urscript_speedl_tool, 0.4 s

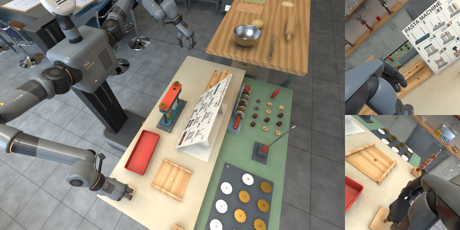R -262 765 88, 0 100 0, 90 1 -43, 48, tips 16 14 123, 26 78 125, 6 79 125, -13 42 57. L 51 573 848, 0 100 1, -90 0 43, 36, tips 17 -21 123, 26 -73 124, 6 -73 124, -13 -40 66. Base. Camera 857, -4 85 53, 100 5 0

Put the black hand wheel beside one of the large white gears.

speedl(in_tool([0.098, 0.001, -0.061, 0.00, 0.00, 0.00]), a=5) # right
rq_move(167) # right
set_thumb([0.000, 0.000, 0.000]) # right
set_index([0.000, 0.000, 0.000]) # right
set_middle([0.000, 0.000, 0.000]) # right
set_ring([0.000, 0.000, 0.000]) # right
speedl(in_tool([0.000, 0.000, 0.000, 0.00, 0.00, 0.00]), a=5) # left
rq_move(160) # left
set_thumb([0.000, 0.000, 0.000]) # left
set_index([0.000, 0.000, 0.000]) # left
set_middle([0.000, 0.000, 0.000]) # left
set_ring([0.000, 0.000, 0.000]) # left
set_base([0.000, 0.000, 0.000])
